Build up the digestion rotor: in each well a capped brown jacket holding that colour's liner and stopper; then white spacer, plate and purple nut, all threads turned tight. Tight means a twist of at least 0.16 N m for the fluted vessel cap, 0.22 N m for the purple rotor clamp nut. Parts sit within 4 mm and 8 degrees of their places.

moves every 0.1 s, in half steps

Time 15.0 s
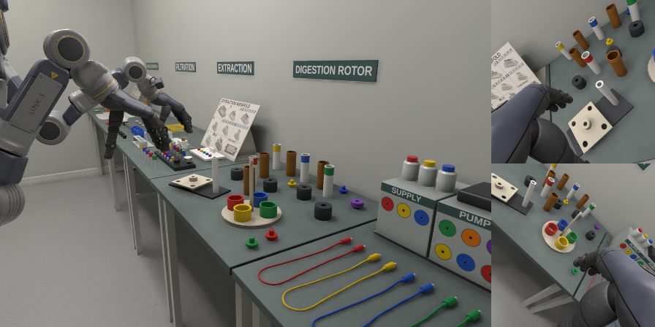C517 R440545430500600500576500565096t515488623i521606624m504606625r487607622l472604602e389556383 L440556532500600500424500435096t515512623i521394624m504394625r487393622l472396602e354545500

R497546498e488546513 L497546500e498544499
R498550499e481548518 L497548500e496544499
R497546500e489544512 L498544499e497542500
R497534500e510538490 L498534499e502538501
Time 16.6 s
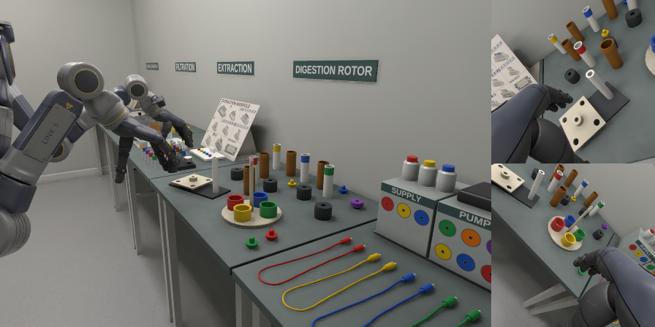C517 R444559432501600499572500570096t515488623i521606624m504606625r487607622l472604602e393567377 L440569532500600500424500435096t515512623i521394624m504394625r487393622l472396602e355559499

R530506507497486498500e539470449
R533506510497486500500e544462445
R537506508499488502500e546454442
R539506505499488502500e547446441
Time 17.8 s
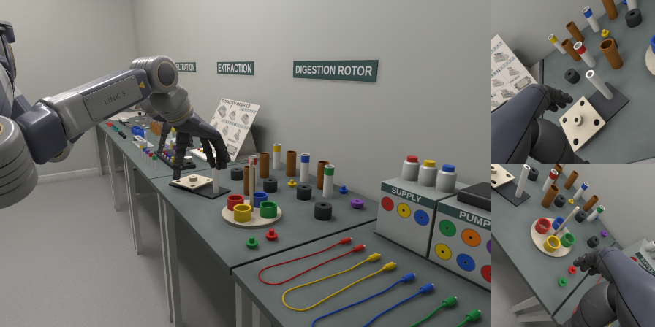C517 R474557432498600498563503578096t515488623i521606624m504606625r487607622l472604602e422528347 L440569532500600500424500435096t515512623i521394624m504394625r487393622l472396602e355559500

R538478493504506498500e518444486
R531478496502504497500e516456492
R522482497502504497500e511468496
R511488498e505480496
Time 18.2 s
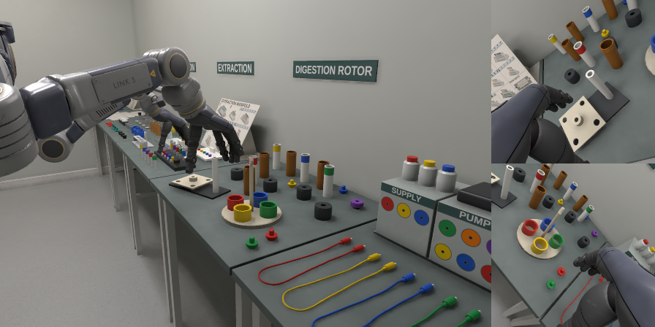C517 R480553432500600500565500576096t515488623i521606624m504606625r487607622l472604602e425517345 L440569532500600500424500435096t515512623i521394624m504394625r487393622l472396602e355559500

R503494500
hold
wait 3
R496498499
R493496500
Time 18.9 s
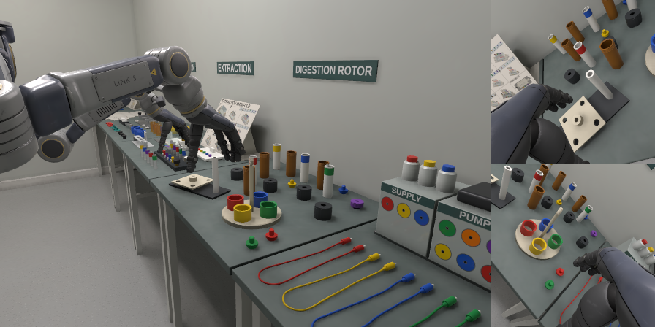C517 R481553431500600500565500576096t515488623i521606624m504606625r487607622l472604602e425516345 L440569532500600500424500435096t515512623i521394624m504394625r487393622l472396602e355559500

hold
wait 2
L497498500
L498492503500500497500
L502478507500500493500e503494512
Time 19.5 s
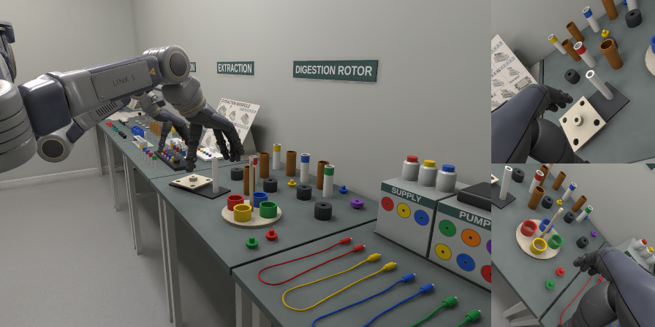C517 R480552431500600500565500576096t515488623i521606624m504606625r487607622l472604602e425516345 L440568532501600500424500435096t515512623i521394624m504394625r487393622l472396602e355559500

L509460514501500488500e505490524
L513442520500500483500e507484533
L513424525501500478500e507480543
L511410528503500477500e505474554
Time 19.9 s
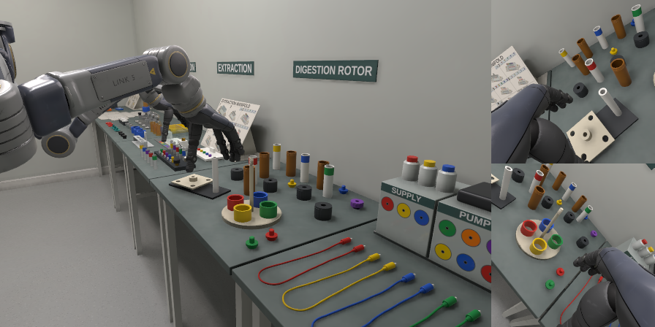C517 R480553431500600500565500576096t515488623i521606624m504606625r487607622l472604602e425516345 L443557536512599501425510435096t515512623i521394624m504394625r487393622l472396602e356556507

L507402530504502475500e499468564
L500396530505504474500e492464574
L491396528507504475500e482462580
L482402524508506479500e473456585
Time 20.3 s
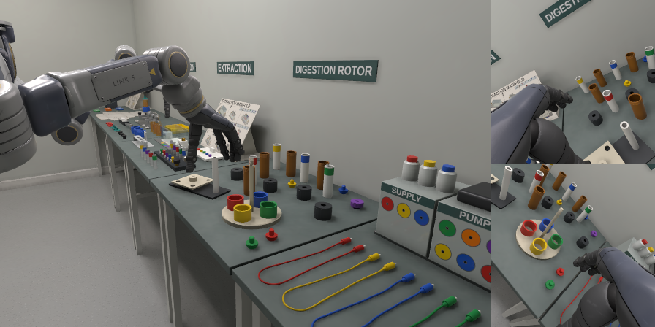C517 R480553431500600500565500576096t515488623i521606624m504606625r487607622l472604602e425516345 L445534542531595505427527437096t515512623i521394624m504394625r487393622l472396602e354548522

R497498500 L474416521510508483500e462450587
L464434518508508489500e448448586
L454454515508506496500e437444583
L446478515508506503500e426440577
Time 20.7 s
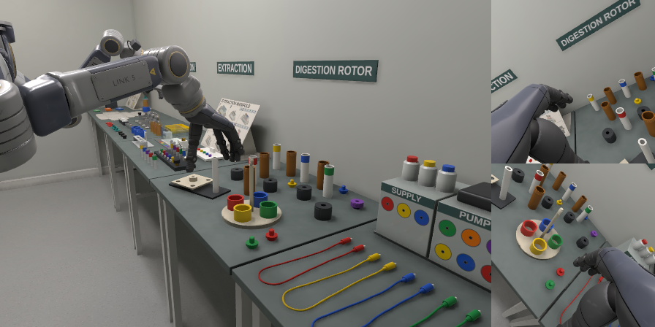C517 R480553431500600500565500576096t515488623i521606624m504606625r487607622l472604602e425516345 L438520547539592510426537443096t515512623i521394624m504394625r487393622l472396602e343537541

L439502514506506509500e416440567
L432522514502504514500e412440556
L425540516498500519500e411440545
L420552517495496524500e411440535
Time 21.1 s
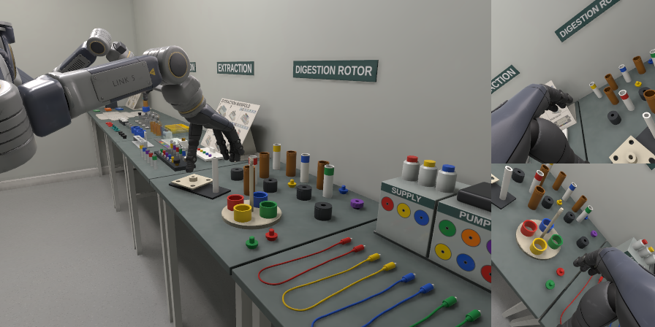C517 R480553431500600500565500576096t515488623i521606624m504606625r487607622l472604602e425517345 L424524550530595511422531446096t515512623i521394624m504394625r487393622l472396602e323524553

L415558516493494525500e415442523
L415560516491492526500e422450514
L418556513489492524500e430454507
L424550510489490522500e440460503
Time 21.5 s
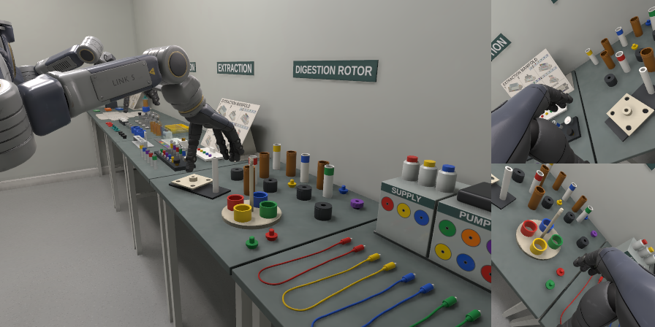C517 R480552432500600500565500576096t515488623i521606624m504606625r487607622l472604602e425516345 L405537553511599506421513440096t515512623i521394624m504394625r487393622l472396602e305513557

L434542508491490518500e453468499
L449530504492492514500e466474499
L466518502496496509500e478482499
L483508500498498503500e491492498
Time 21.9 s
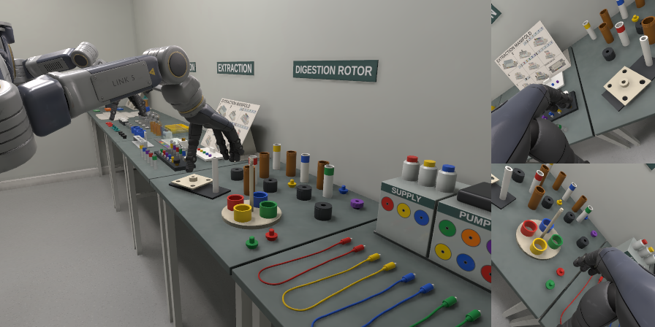C517 R480553432500600500565500576096t515488623i521606624m504606625r487607622l472604602e425517345 L394544554501600501424501435096t515512623i521394624m504394625r487393622l472396602e297507556

L493502500
L497500500
hold
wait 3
L497498498
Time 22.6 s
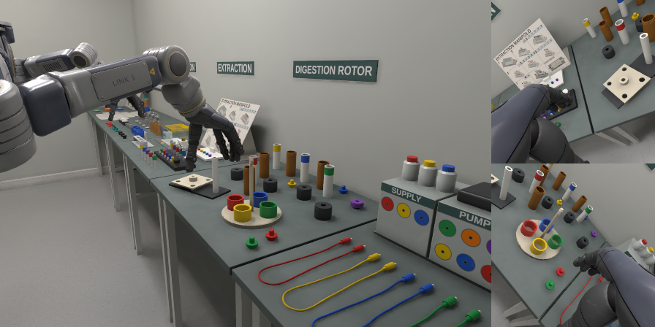C517 R480552432500600500565500576096t515488623i521606624m504606625r487607622l472604602e425516345 L393545554500600500424500435096t515512623i521394624m504394625r487393622l472396602e296507556

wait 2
L497498500
hold
R500498497
R508488486500502500500
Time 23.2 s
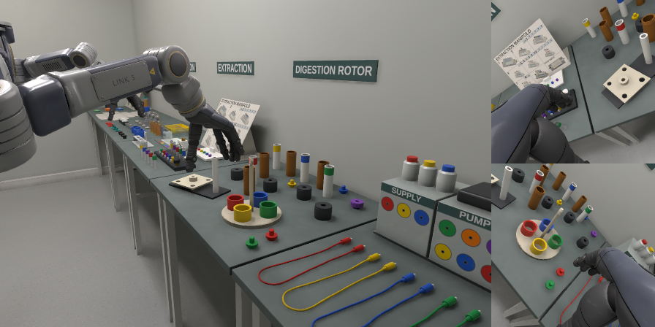C517 R480552431500600500565500576096t515488623i521606624m504606625r487607622l472604602e425516345 L393545554500600500424500435096t515512623i521394624m504394625r487393622l472396602e296507556

R521474473500504500500
R535464457500506500500
R546456442500506500500e498478493
R552458434500508500500e498476493
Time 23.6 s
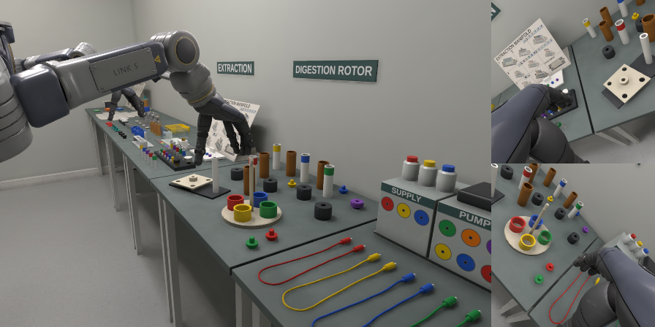C517 R488545423500600500568500573096t515488623i521606624m504606625r487607622l472604602e424513344 L393545554500600500424500435096t515512623i521394624m504394625r487393622l472396602e296507556

R554464433500508500500e499478494
R555476431500508500500e501486498
R557486428500508500500e503490500
R556502429500510500500e505500504
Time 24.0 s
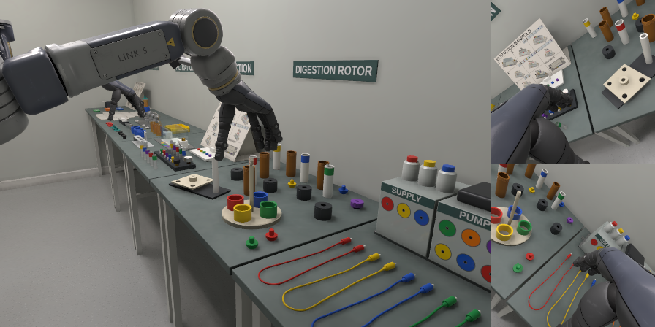C517 R501540408499600500572500569096t515488623i521606624m504606625r487607622l472604602e424510343 L393545554500600500424500435096t515512623i521394624m504394625r487393622l472396602e296507556

R554514433498510499500e506506505
R541522449498506499500e508506506
R527524465
R513514482501502498500
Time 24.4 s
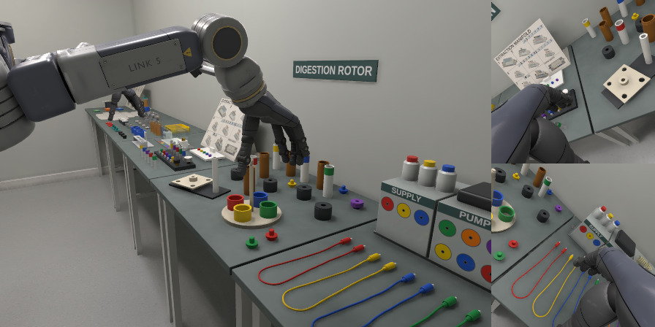C517 R510544396499600500576501565096t515488623i521606624m504606625r487607622l472604602e425511344 L393545554500600500424500435096t515512623i521394624m504394625r487393622l472396602e296507556

R502504494
hold
R496498502498500499500
R497498500
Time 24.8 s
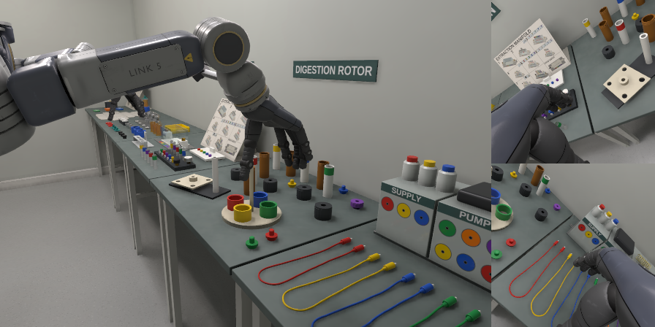C517 R511545396500600500576500565096t515488623i521606624m504606625r487607622l472604602e425512344 L393545554500600500424500435096t515512623i521394624m504394625r487393622l472396602e296507556

hold
B503500499
B510499497
B518497495
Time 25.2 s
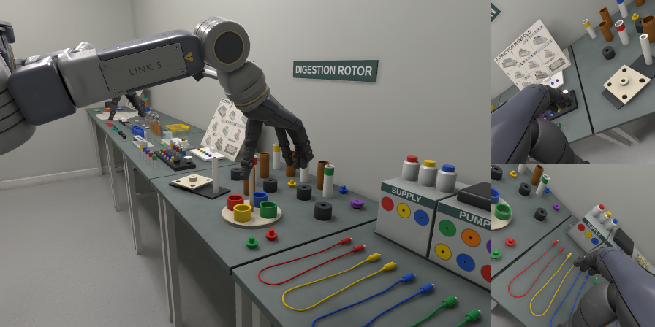C517 R512545395500600500576500565096t515488623i521606624m504606625r487607622l472604602e426512345 L394545554501600500424501435096t515512623i521394624m504394625r487393622l472396602e298507557

B525496494
B532495492
B539494490
B544493489
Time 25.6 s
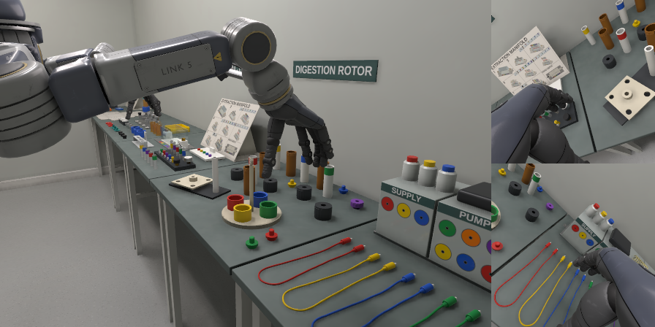C517 R523545399500600500578500563096t515488623i521606624m504606625r487607622l472604602e436512349 L409545560501600500422500437096t515512623i521394624m504394625r487393622l472396602e313507565

B548493488
B552492486
B556491485
B558491485
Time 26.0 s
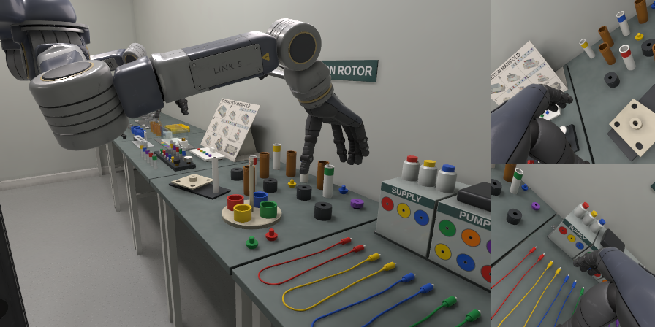C517 R541545403500600500580500559096t515488623i521606624m504606625r487607622l472604602e452512357 L434545569500600500420500440096t515512623i521394624m504394625r487393622l472396602e338507578

B558491485
B558491485
B558491485
B556492486
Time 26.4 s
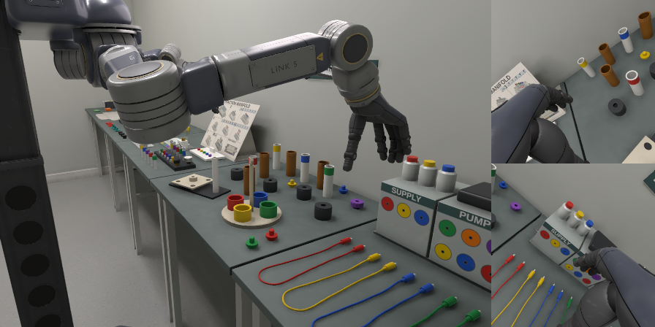C517 R562545407500600500583500556096t515488623i521606624m504606625r487607622l472604602e470512365 L462545577500600500417500444096t515512623i521394624m504394625r487393622l472396602e367507591

B552492486
B548492487
B544493489
B539494490
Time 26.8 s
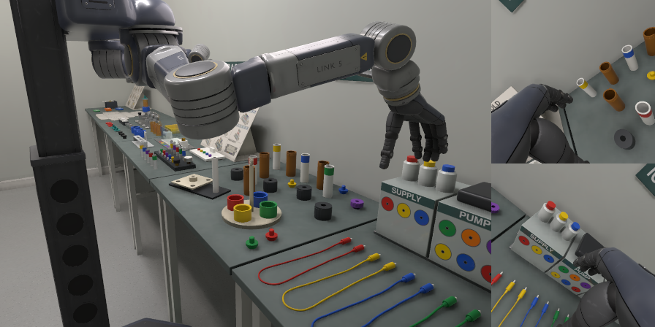C517 R580545409500600500585500552096t515488623i521606624m504606625r487607622l472604602e486512371 L487545583500600500415500448096t515512623i521394624m504394625r487393622l472396602e391507601

L496498499500500500500 B532495491
B525496493
B518498496
L493498500 B511499498
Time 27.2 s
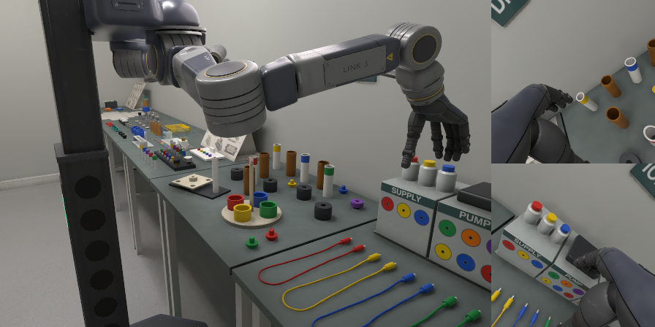C517 R589545410500600500586500551096t515488623i521606624m504606625r487607622l472604602e495512374 L500545586500600500414500449096t515512623i521394624m504394625r487393622l472396602e405507606

hold
hold
hold
hold
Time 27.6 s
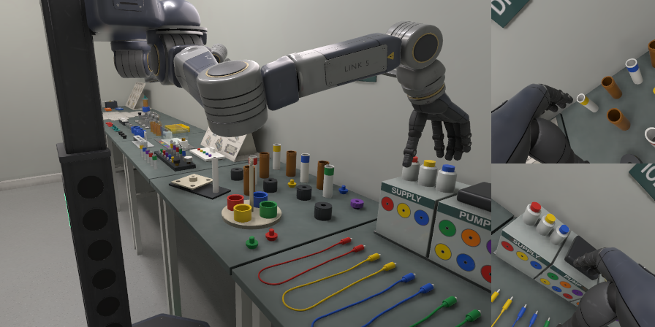C517 R589545410500600500586500551096t515488623i521606624m504606625r487607622l472604602e496512374 L500545587500600500414500449096t515512623i521394624m504394625r487393622l472396602e406507606

hold
hold
hold
hold
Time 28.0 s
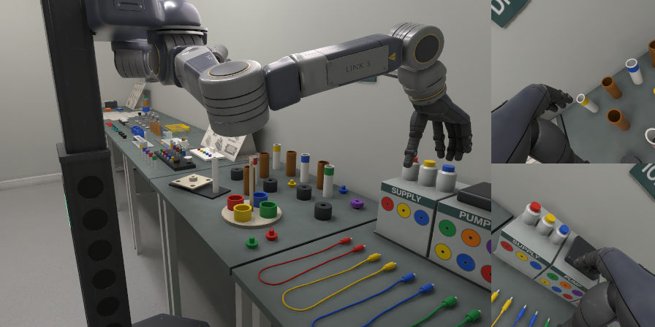C517 R590545411500600500586500551096t515488623i521606624m504606625r487607622l472604602e496512375 L501545587500600500414500449096t515512623i521394624m504394625r487393622l472396602e406507606

hold
hold
hold
Lr500504501
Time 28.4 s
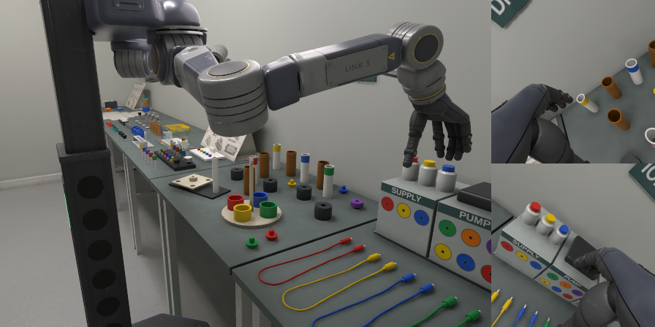C517 R590545410500600500586500551096t515488623i521606624m504606625r487607622l472604602e496512375 L501545587500600500414500449096t515512623i521394624m504394625r487393622l472396602e406507606

Li501500500m501500500r500524499l501512505
Li502500500m502500500r501557481l505543504
Li502500500r502559455l507562480
Lr502536452l505548456
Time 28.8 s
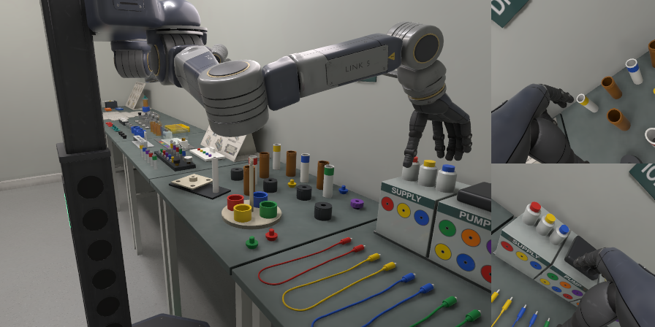C517 R590545410500600500586500551096t515488623i521606624m504606625r487607622l472604602e496512375 L501545587500600500414500449096t515512623i523395624m506394625r489457590l478453595e406507606

Lr501510469l502520460
Ll500501479
Ll501500494
L498504493r501500498l501500498
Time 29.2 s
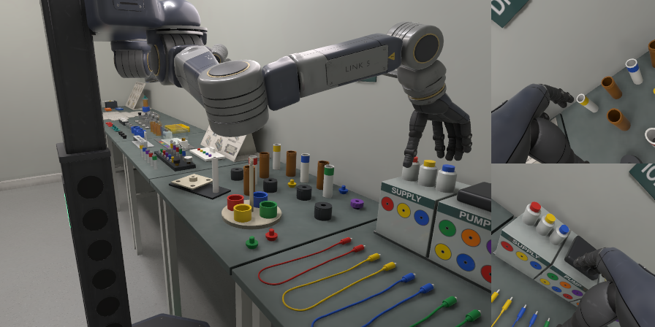C517 R590545410500600500586500551096t515488623i521606624m504606625r487607622l472604602e496512375 L501545587500600500414500449096t515512623i523394624m506394625r490461570l479462563e406507606

L498520473500496500500r501500498l501500498
L499538452500492500500t500495501i500509501m500506500r500499496l500499497
L499552432500490500500t500488501i500515501m500512500
L499562419500488500500t500488501i501513500m500512500
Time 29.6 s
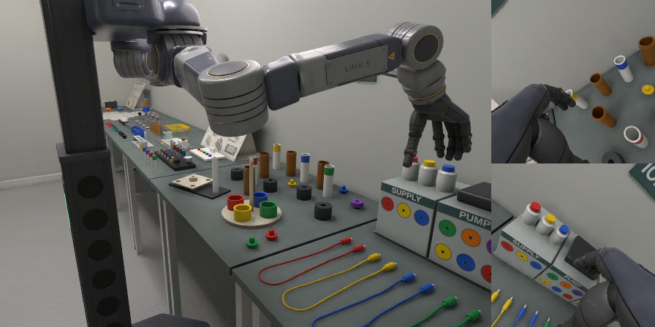C517 R590545410500600500586500551096t515488623i521606624m504606625r487607622l472604602e496512375 L501554575500600500417500444084t515504624i523407625m506403625r490460566l479461560e412511606

L500566414500488500500t500487500i501511500m500512500e571536486
L500566414500488500500t500488500i500512500m500512500e576538480
L498566416500486500500t500487500i500506500m500512500e579544472
L498566416500486500500t500495500i500505500m500505500e581546463
